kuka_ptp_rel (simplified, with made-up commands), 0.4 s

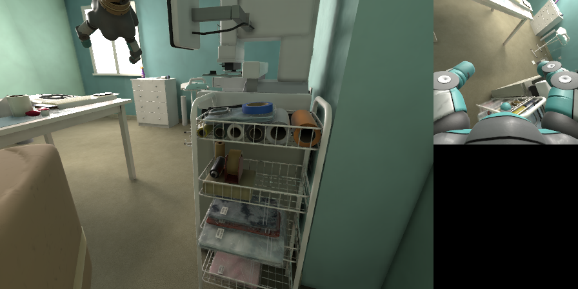R joints 57 9 138 57 67 7, 421 -301 1182, 86 9 -51, 16 -98 11, 107, tips 0 -64 119, 56 32 120, -56 32 120. Torso joints 186. Camera -250 -277 1121, 84 -41 -36, -44 -90 0

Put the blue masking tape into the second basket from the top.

PTP_REL {A1 3.96, A2 3.90, A3 -6.47, A4 -8.52, A5 -4.09, A6 2.77}
GRIP(73.8)
SET_thumb({thumb_x 0.0, thumb_y 14.1, thumb_z 0.4})
SET_index({index_x -11.0, index_y -6.7, index_z 0.4})
SET_middle({middle_x 11.0, middle_y -6.8, middle_z 0.4})
